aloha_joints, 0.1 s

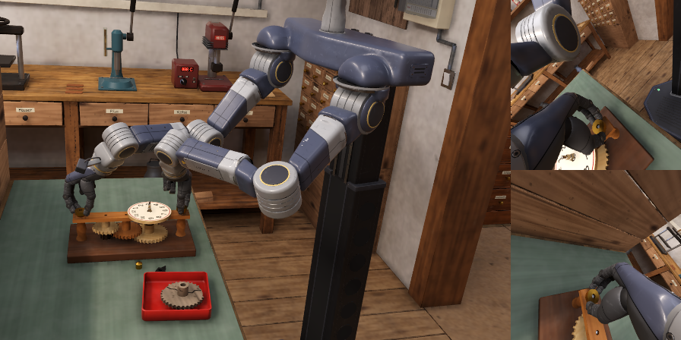R joints -14 55 -16 45 -23 -90 76, 655 -106 121, 0 -1 -100, 61 -79 0, 21, tips 16 29 124, 24 65 125, 6 66 125, -10 43 56, -22 42 51. L joints 18 64 -86 79 96 -70 -63, 404 -53 120, 0 -1 -100, 45 90 -1, 21, tips 15 -29 124, 24 -65 125, 6 -64 126, -10 -43 56, -22 -42 51. Torso joints 694. Base. Camera 870 1187 777, -44 -81 -38, -89 45 9
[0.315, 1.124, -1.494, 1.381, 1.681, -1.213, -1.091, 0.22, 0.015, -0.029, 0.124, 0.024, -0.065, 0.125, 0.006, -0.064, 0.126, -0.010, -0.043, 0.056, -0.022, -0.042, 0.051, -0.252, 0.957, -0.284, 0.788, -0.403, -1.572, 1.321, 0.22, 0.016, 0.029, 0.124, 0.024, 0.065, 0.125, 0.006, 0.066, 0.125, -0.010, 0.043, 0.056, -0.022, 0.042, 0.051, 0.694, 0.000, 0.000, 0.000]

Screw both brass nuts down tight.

[0.308, 1.128, -1.489, 1.369, 1.689, -1.228, -1.100, 0.19, 0.016, -0.029, 0.124, 0.024, -0.066, 0.125, 0.005, -0.064, 0.126, -0.010, -0.043, 0.055, -0.021, -0.042, 0.051, -0.257, 0.960, -0.283, 0.781, -0.405, -1.577, 1.331, 0.21, 0.016, 0.028, 0.124, 0.024, 0.066, 0.125, 0.006, 0.067, 0.125, -0.010, 0.044, 0.056, -0.021, 0.042, 0.051, 0.694, 0.000, 0.000, 0.000]
